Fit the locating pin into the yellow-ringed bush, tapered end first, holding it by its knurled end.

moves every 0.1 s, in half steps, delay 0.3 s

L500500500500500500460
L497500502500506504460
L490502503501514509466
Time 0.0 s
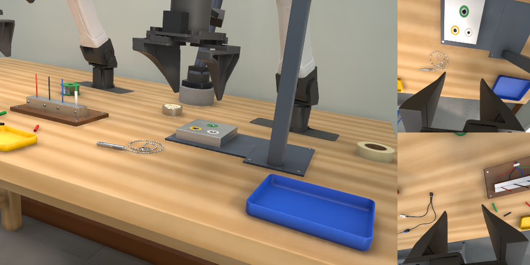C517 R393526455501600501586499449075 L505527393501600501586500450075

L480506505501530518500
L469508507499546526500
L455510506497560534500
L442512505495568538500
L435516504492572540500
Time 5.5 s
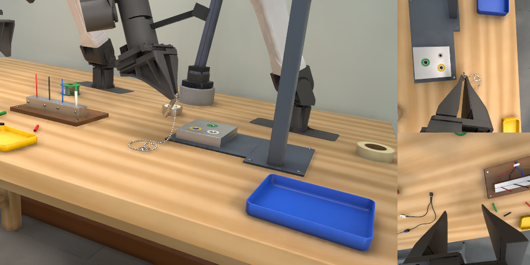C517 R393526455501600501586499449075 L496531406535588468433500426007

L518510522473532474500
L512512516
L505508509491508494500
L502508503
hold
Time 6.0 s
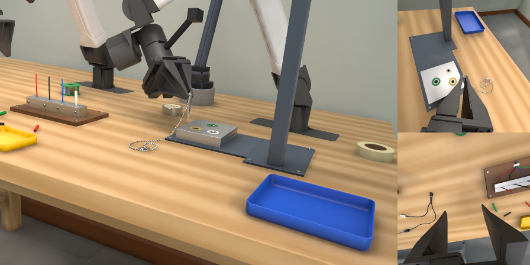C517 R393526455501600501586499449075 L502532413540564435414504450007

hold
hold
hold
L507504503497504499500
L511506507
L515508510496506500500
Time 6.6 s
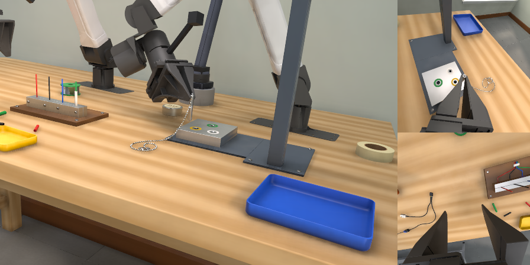C517 R393526455501600501586499449075 L503533414540562433412504452007

L512506509497506502500
L510502505
L507500503
hold
hold
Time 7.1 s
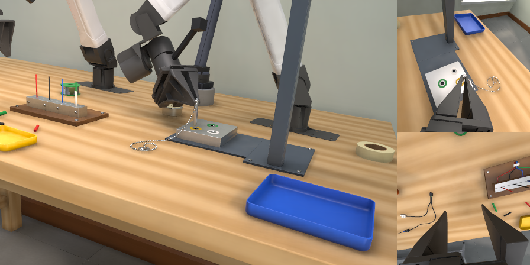C517 R393526455501600501586499449075 L505535416539561431411506454007

hold
L498500501497502499500
L498506501
L498512501496502498500
L499516498
L500520500499500498500
L500520500
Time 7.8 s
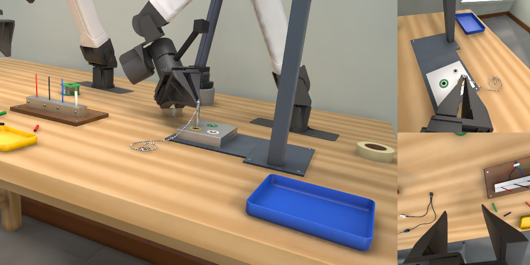C517 R393526455501600501586499449075 L506536416539561431411506455007

L501518502
hold
L501514502
hold
L501512502502500499507
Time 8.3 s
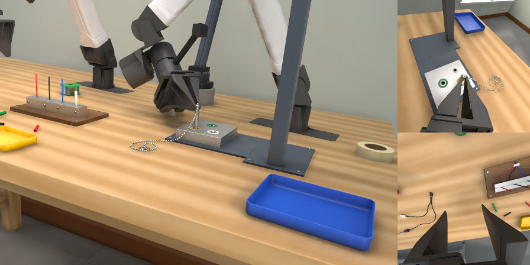C517 R393526455501600501586499449075 L506538416539560430411506455007

L502512503
L504516502503500501500
L505520504503498501507
L503524505
L504530507505498501500
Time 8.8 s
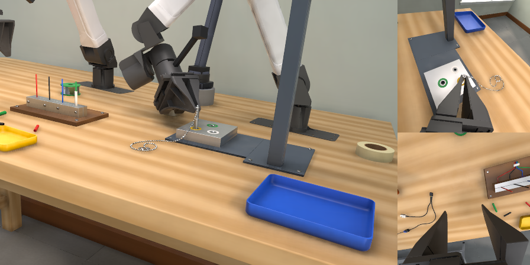C517 R393526455501600501586499449075 L506539416539560430411506455007

L504534507507496503500
L503538510507496503500
L502540515509494504500
L503538512510494505500
L503530512
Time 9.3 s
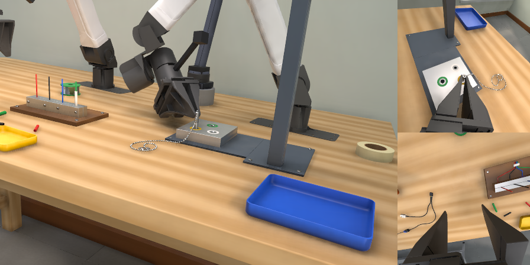C517 R393526455501600501586499449075 L506541416538561431411505455007

L502514508505498501500
L504500502502500499500
L504498502
L504498502502500499500
hold
hold
L504498502502498499518
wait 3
L499492505
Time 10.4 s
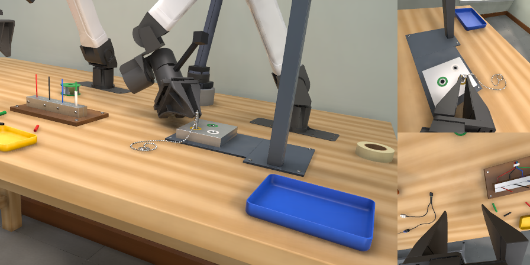C517 R393526455501600501586499449075 L506541416538561430411505455023

L491482512499500503500
L485460518500500504500
L484434524
L487420522500500504525
L493424516
L497444511
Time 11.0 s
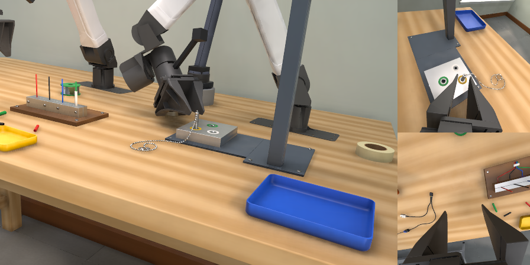C517 R393526455501600501586499449075 L505538418538560430411505456025

hold
L500482504502498503500
hold
hold
hold
